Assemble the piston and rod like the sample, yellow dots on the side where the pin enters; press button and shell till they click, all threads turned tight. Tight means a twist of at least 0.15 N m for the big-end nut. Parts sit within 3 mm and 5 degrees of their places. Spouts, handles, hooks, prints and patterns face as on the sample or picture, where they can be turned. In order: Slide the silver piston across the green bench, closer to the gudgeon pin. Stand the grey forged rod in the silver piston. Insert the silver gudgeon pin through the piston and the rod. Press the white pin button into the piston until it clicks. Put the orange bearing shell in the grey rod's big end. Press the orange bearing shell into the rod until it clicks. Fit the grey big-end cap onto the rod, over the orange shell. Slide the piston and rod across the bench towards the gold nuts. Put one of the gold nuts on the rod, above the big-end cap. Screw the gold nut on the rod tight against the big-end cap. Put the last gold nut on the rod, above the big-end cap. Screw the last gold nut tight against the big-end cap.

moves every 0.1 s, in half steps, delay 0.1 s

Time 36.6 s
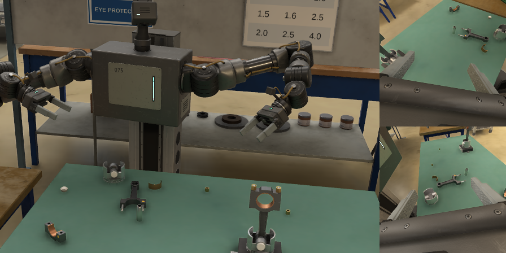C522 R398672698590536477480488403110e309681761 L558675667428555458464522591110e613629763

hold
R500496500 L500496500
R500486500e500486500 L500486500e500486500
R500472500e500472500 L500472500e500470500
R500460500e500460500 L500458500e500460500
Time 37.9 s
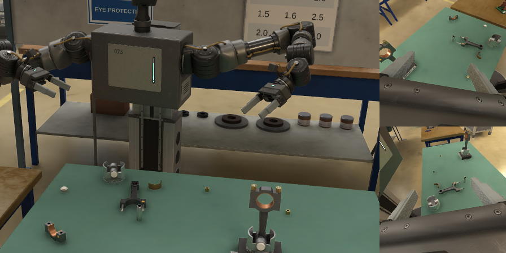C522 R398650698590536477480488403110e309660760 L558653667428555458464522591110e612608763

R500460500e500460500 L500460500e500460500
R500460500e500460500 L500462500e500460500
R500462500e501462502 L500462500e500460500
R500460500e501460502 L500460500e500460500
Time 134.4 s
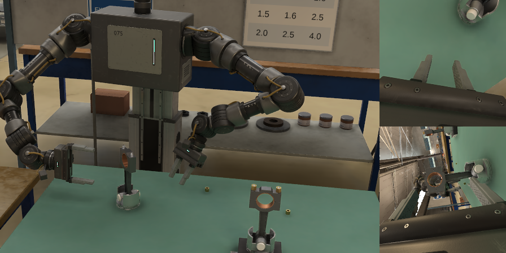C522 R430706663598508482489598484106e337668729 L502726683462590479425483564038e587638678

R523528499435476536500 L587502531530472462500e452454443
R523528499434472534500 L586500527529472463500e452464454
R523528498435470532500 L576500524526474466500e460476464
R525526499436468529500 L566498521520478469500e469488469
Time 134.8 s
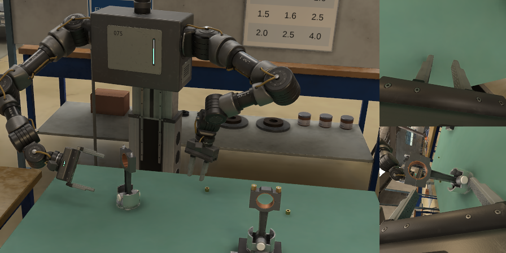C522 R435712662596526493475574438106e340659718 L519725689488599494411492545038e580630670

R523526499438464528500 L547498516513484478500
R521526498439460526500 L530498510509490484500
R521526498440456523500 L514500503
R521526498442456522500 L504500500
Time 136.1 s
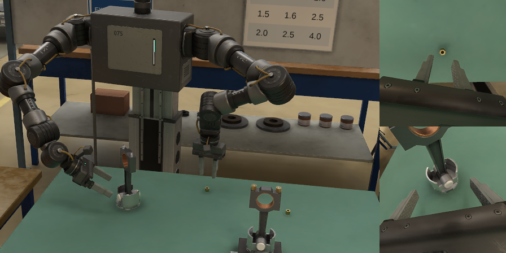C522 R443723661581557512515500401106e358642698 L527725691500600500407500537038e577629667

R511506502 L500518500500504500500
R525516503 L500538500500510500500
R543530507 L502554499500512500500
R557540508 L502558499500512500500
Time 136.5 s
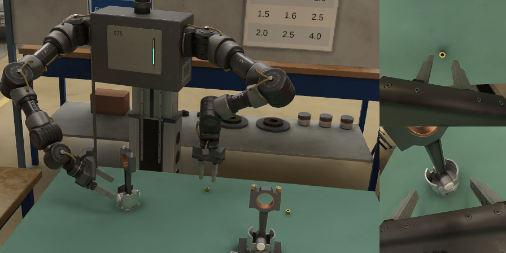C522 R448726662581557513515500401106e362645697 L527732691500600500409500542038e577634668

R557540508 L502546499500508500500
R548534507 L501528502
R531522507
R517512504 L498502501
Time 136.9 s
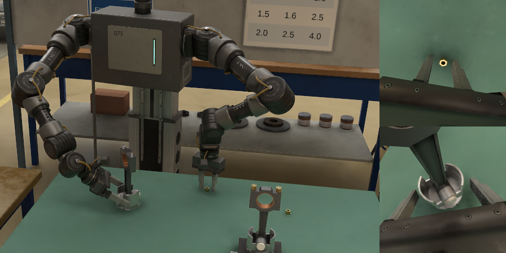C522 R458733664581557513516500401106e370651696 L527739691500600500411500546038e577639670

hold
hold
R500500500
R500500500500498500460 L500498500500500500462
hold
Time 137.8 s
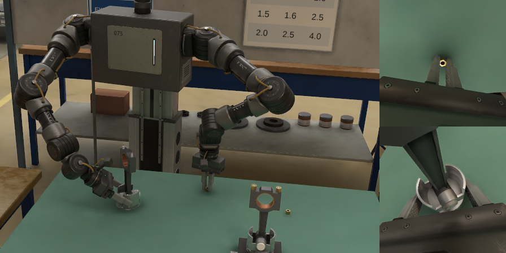C522 R459734664581557513516500401079e371652696 L527739691500600500411500546013e577639670

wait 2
L498494501
L498484501500498500500
L490472495500488500500
L480462488500476500500
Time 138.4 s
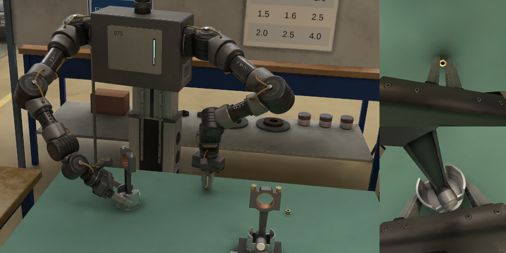C522 R459734664581557513516500401079e371652696 L527736691500600500410500544013e576637669

L465454481500460500500
L454450475500446500500e442458456
L445448470500436500500
L442448467500430500500
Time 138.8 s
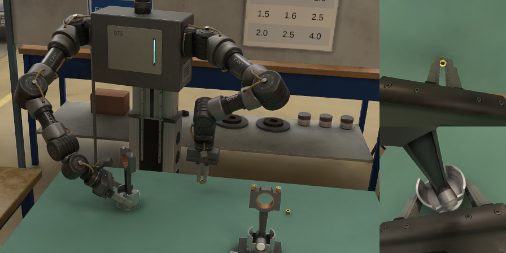C522 R459734664581557513516500401079e371652696 L519727687500600500401500514013e566629661

L438450468502426499500
L438450468502426499500
L438450466500424500500e433444472
L439450466499424498500
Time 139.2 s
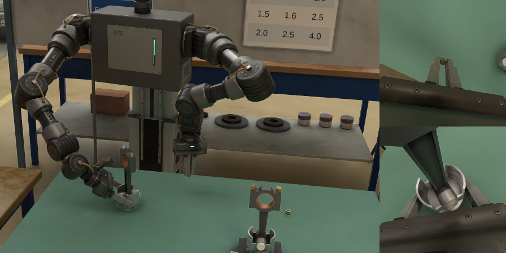C522 R459734664581557513516500401079e371652696 L506716680500600500407500463013e553618654

L440450467500426500500
L439448466500426500500
L438450466500424500500
L438450466500424500500
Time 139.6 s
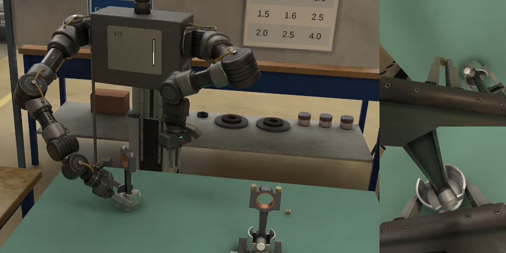C522 R459734664581557513516500401079e371652696 L493706673500600500440500420013e541608651

L438450468500426500500
L438450466500426500500e454456498
L440452467500428500500e455458500
L440450467500428500500
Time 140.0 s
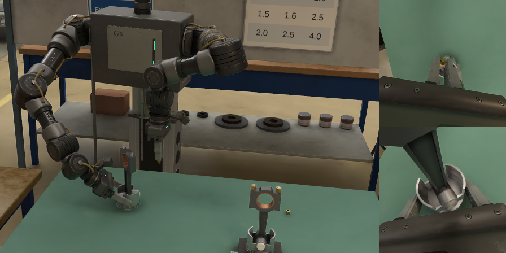C522 R459734664581557513516500401079e371652696 L480695666500600500490500401013e531599651

L440450467498426501500e451456506
L440452467498428501500e452446510
L445456470500436500500e459456510
L456464476500446500500
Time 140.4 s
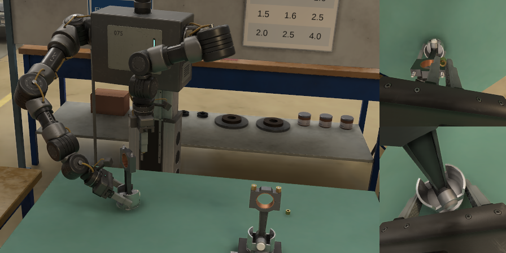C522 R459734664581557513516500401079e371652696 L468685659500600500541500409013e522590652

L467474483500460500500
L481484490500476500500
L490492495499488503500
L497496499
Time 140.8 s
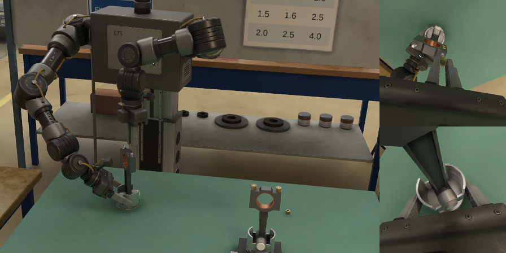C522 R459734664581557513516500401079e371652696 L462680656500600500562500422013e518588653

L502500499500500500500
hold
L500500500
L498502501
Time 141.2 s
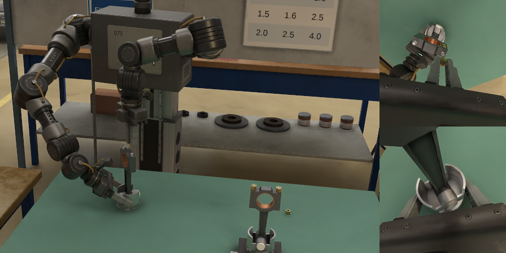C522 R459734664581557513516500401079e371652696 L462680656500600500563500422013e518588653

L500506500
L501510502500498500500
L501510502
L500510500
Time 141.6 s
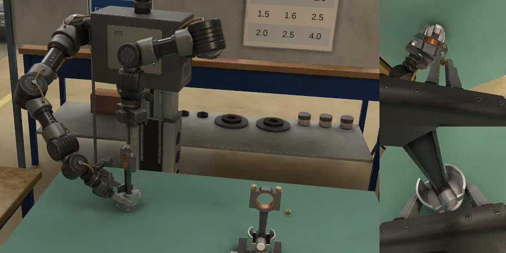C522 R459734664581557513516500401079e371652696 L462681656500600500564500423013e518590653

L500510500
L500510500
L501510502
L500510500500498500500
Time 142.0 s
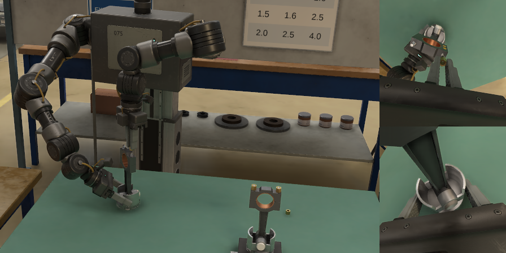C522 R459734664581557513516500401079e371652696 L462684656500600500564500423013e518591652

L500510500
L500510500
L501510502
L501510502
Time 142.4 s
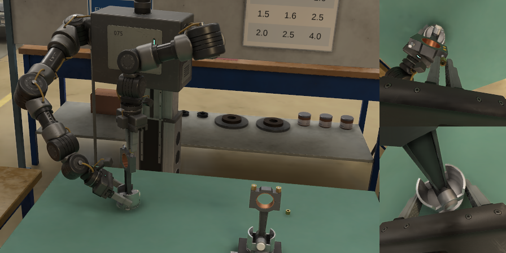C522 R459734664581557513516500401079e371652696 L462686656500600500564500424013e518593652

L500508500
L500508500
L500508500
L501508502
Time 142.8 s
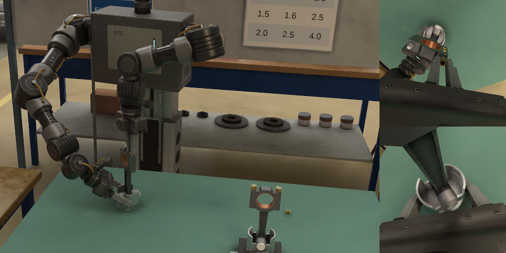C522 R459734664581557513516500401079e371652696 L462688656500600500564500423013e518594651

L500500500
hold
hold
hold
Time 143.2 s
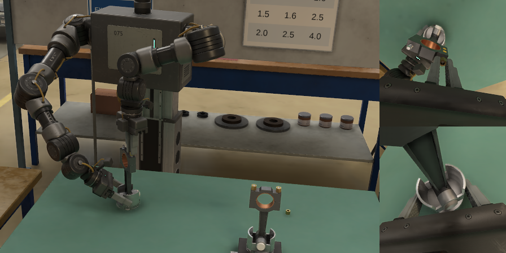C522 R459734664581557513516500401079e371652696 L462688656500600500564500423013e518594651

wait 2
L500500500500516500500
L500502500500536500500
L500502500500566500500
L501502502500594500500
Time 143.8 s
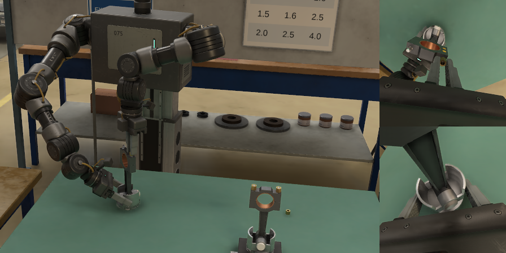C522 R459734664581557513516500401079e371652696 L462688656500600501550501413013e517594652

L501502502498610501500e493482505
L500502500498614501500
L500502500500614500500
L500502500500612500500
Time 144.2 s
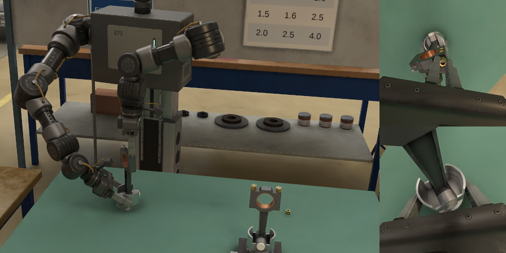C522 R459734664581557513516500401079e372652696 L462688656500600500475500403013e517591652

L500502500498612501500e488484507
L498502501498612501500
L498502501498612501500
L500502500500612500500e491484505
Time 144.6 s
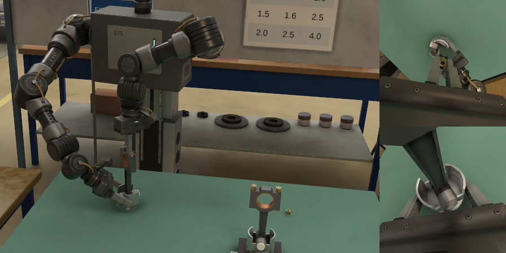C522 R459734664581557513516500401079e371652696 L462688656500600500413500451013e515588653

L500502500500612500500
L500502500500612500500
L499502503498610501500e490486506
L501502502500610500500
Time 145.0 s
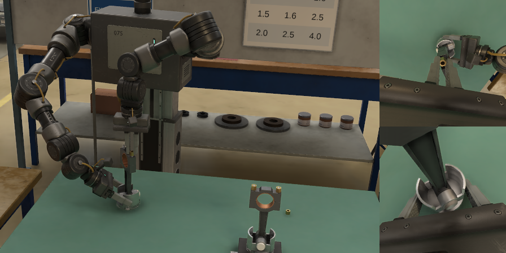C522 R459734664581557513516500401079e371652696 L462688656500600500404500529013e513584655

L500502500500612500500e490482508
L500502500500612500500
L500502500500612500500e496496501
L501502502500612500500
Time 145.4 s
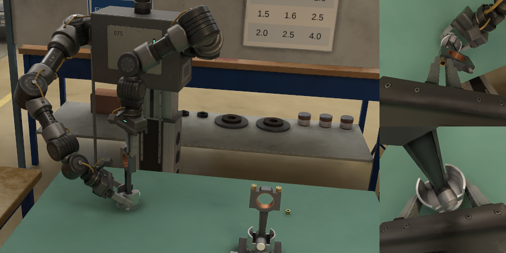C522 R459734664581557513516500401079e371652696 L462688656500600500455500589013e512581656

L500502500500610500500
L500502500500612500500e498500501
L500502500500612500500e507512495
L500502500500612500500
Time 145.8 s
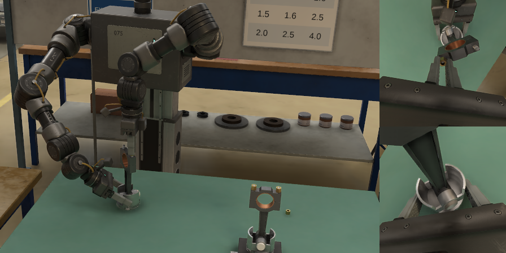C522 R459734664581557513516500401079e371652696 L462688656500600500533500594013e512582656

L501502502500612500500
L499502503500608500500e496498501
L499502503500588500500e505508496
L500502500500566500500
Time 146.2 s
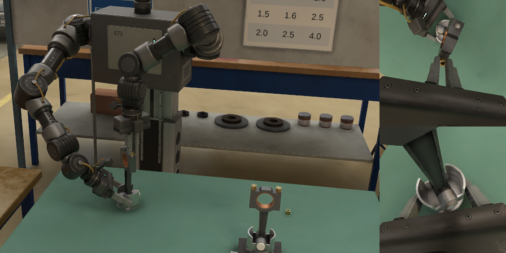C522 R459734664581557513516500401079e371652696 L462688656500600500590500544013e512582656

L500502500500536500500
hold
hold
L500500500500482500510
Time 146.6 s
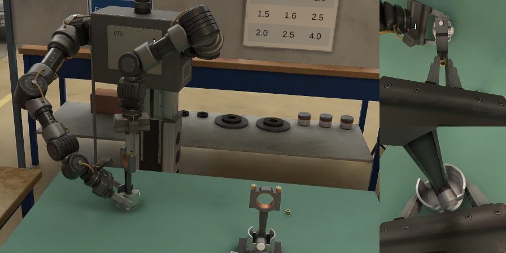C522 R459734664581557513516500401079e371652696 L462688656500600500597500523013e512582656

L500498500502460499509
L500498500500428500500
L500496500500402500500
L501496502500390500500
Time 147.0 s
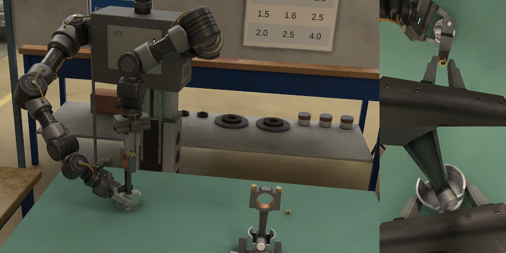C522 R459734664581557513516500401079e371652696 L462688656500600500582500557022e513584655

L500496500500388500500
L500500500500388500500e505512496
L498500501500388500500
L500500500500386500500
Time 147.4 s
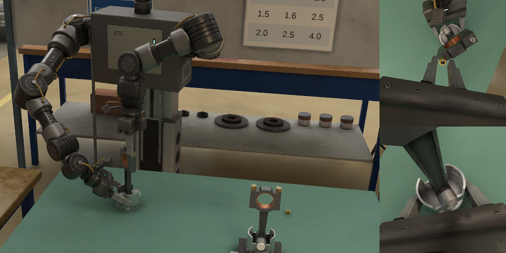C522 R459734664581557513516500401079e371652696 L462687656500600500516500599022e515587654

L500500500500386500500
L500500500500388500500
L500498500500388500500e503510497
L501500502500388500500
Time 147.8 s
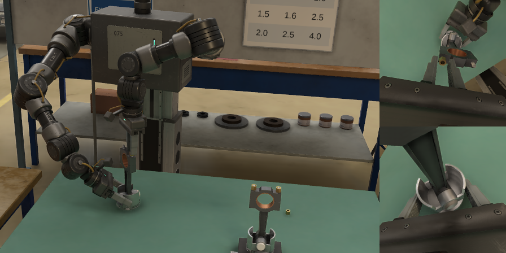C522 R459734664581557513516500401079e371652696 L462687656499600500439500579022e517590653

L501500502500388500500
L501500502502386499500
L500500500502386499500e501512497
L498500501500386500500
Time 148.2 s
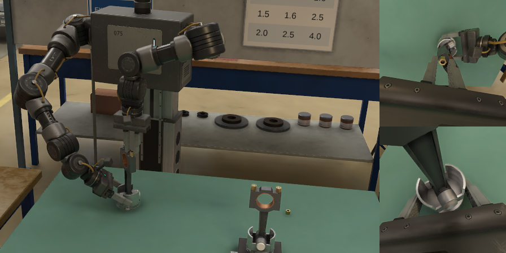C522 R459734664581557513516500401079e371652696 L462687656500600501400500510022e518593652

L498500501499386498500e499506498
L500500500499388498500e496492501
L500500500500388500500
L500498500500388500500e502504499
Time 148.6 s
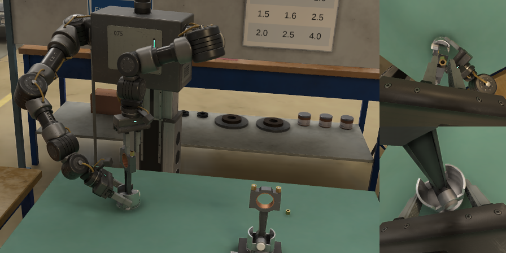C522 R459734664581557513516500401079e371652696 L462687656500600500425500434022e517594652

L500500500500388500500e504502499
L500500500500386500500e499488503
L501500502500386500500
L501500502500388500500
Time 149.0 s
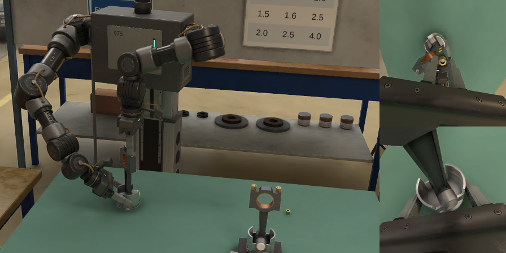C522 R459734664581557513516500401079e371652696 L462687656500600500496500400022e517593652

L500502500500390500500e505512496
L500502500500410500500
L500502500502438499487
L500500500502480499500
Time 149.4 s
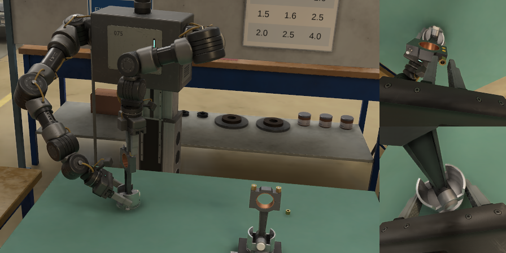C522 R459734664581557513516500401079e371652696 L462688656500600500562500422022e518596651

L500500500500522500500
L498500501498566501500
L499500503500598500500e497482503
L501500502500612500500
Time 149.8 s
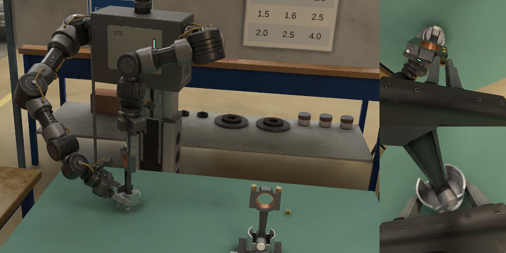C522 R459734664581557513516500401079e371652696 L462688656500600500541500409013e517594651

L500500500500612500500
L500500500500612500490
L500500500500614500500e493482505
L500500500500616500500
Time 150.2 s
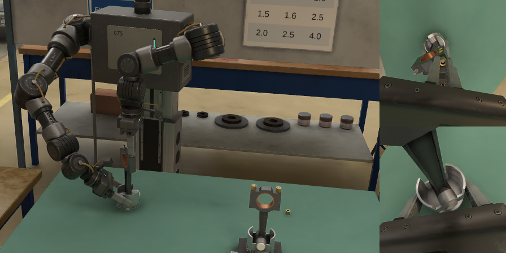C522 R459734664581557513516500401079e371652696 L462688656500600500461500408013e517591652

L500500500500614500500
L500500500500614500500e496480506
L500500500500612500500
L501500502500614500500
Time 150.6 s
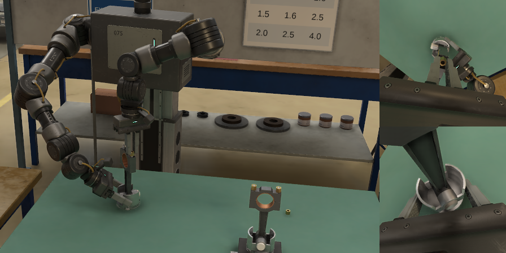C522 R459734664581557513516500401079e371652696 L462688656500600500406500466013e515588653

L501500502500614500500
L500500500500614500500e490484506
L500500500500612500500
L500500500500614500500
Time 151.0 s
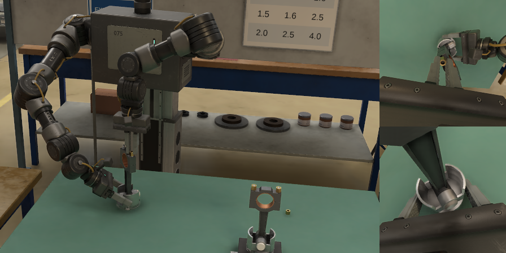C522 R459734664581557513516500401079e371652696 L462688656500600500411500546013e514585654

L500500500500614500500e490482508
L500500500500614500500
L500500500500614500500
L501500502500612500500
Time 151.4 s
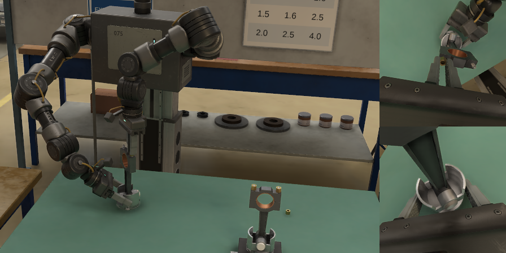C522 R459734664581557513516500401079e371652696 L462688656500600500473500596013e512582656

L500500500500612500500e499504498
L500500500500614500500
L500500500500614500500
L500500500500614500500e500502500
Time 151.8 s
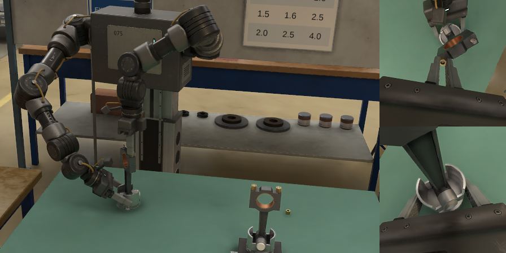C522 R459734664581557513516500401079e371652696 L462688656500600500552500586013e512581656

L500500500500610500500
L500500500500590500500
L500500500500566500500
L501500502500536500500
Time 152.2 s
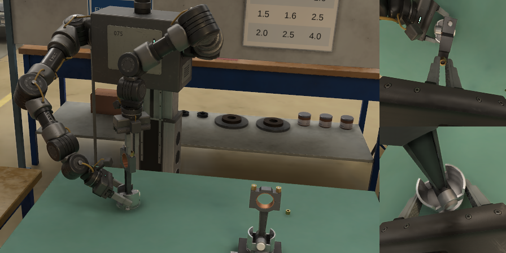C522 R459734664581557513516500401079e371652696 L462688656500600500595500531013e511581656

hold
L500500500500502500500
hold
hold
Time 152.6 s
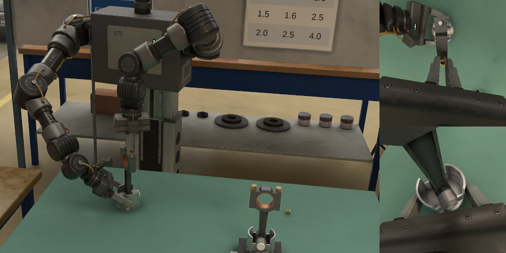C522 R459734664581557513516500401079e371652696 L462688656500600500598500521013e511581656

L500500500500482500510
L500500500500460500509
L500498500500428500500
L500498500500402500500
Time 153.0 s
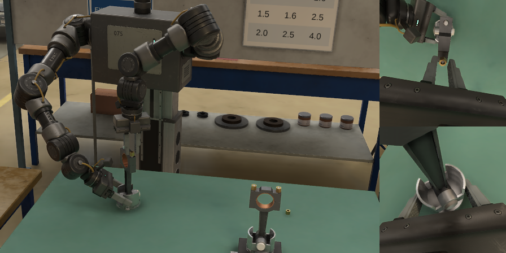C522 R459734664581557513516500401079e371652696 L462688656500600500588500547022e512582656

L501500502500390500500e507510495
L501500502500390500500
L498500501500390500500
L500500500500388500500
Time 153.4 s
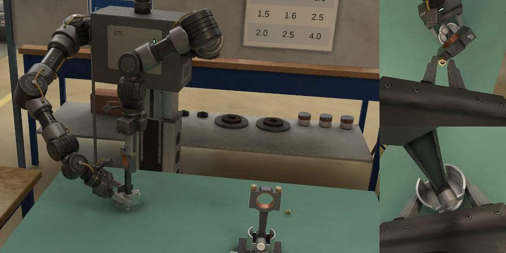C522 R459734664581557513516500401079e371652696 L462688656499600500528500596022e514585654

L500500500500388500500
L500500500500386500500
L500500500500386500500e503510497
L500500500502388499500
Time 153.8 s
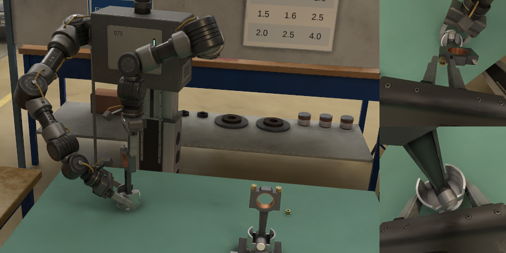C522 R459734664581557513516500401079e371652696 L462688656499600500449500586022e516589653

L498498501500388500500
L500500500499388498500
L501500502499388498500
L501500502500388500500
